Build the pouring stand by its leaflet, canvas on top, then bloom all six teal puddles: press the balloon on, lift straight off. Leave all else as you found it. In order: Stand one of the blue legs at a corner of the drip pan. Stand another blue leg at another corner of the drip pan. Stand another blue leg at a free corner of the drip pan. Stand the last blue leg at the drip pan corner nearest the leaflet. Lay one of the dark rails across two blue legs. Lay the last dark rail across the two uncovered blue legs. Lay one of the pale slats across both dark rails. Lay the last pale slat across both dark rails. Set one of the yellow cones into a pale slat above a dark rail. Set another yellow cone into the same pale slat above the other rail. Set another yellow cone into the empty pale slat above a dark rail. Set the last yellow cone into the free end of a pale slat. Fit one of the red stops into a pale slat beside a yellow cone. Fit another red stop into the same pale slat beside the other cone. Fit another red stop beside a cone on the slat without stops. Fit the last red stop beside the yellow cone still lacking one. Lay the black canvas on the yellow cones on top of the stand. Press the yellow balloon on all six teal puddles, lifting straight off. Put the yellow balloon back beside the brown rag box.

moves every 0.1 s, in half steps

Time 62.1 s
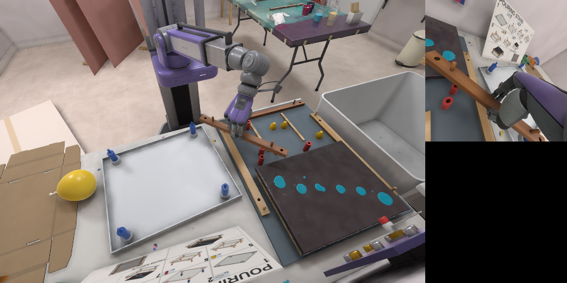C550 R517633367501600500445500416019t515530621i523564623m507563622r492529572l484530563e515587413

R426482475499542502500
R427482477500542500500
R428484475502540501500
R428488475502540501500
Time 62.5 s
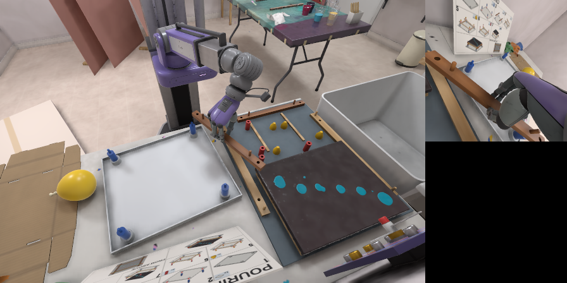C550 R505630363501600500426500433019t515530621i523564623m507563622r492529572l484530563e509584404

R428492475499540502500
R437502480499534502500
R449512486500528500500
R467518491500518500500
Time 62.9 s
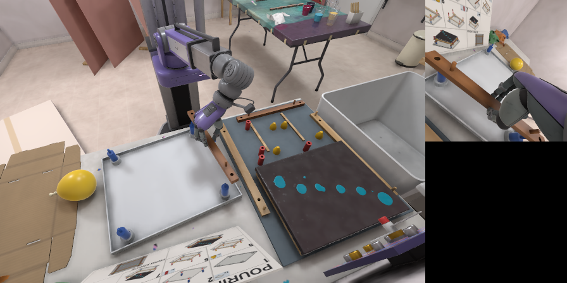C550 R491630358500600500410500456019t515530621i523564623m507563622r492529572l484530563e503585396

R480518495500510500500
R490510498
R496502500
hold
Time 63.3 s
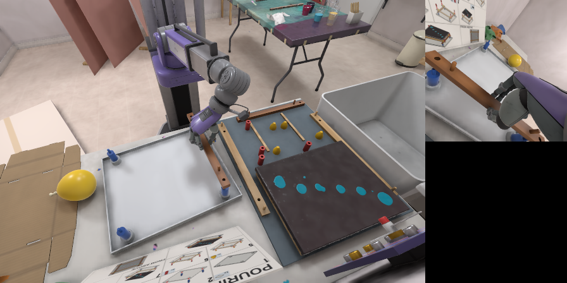C550 R488633357500600500409500460019t515530621i523564623m507563622r492529572l484530563e501587394

R499498502
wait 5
R499502502499498502500
R501508503498498504500
R501512503497496503500
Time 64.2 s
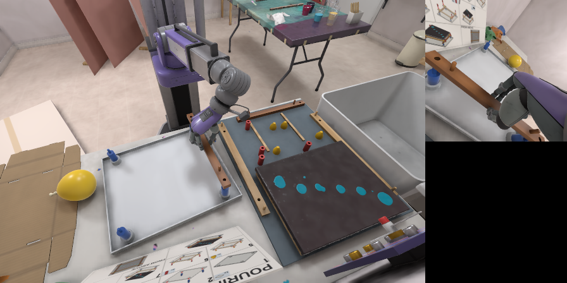C550 R488634357499600499409499459019t515530621i523564623m507563622r492529572l484530563e502588395

R501512503
R498518504
R499522502
R497524501
